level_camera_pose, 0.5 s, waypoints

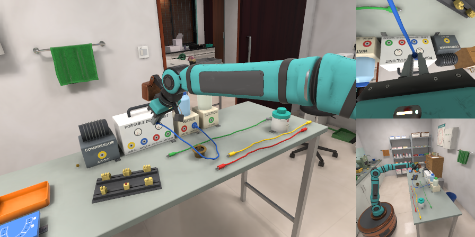R -112 318 737, -46 78 43, -69 0 -73, 13. Camera 496, -3 39 92, 100 8 0
R472579434454578543431500427013

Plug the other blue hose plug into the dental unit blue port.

R460606444463572559415500447000
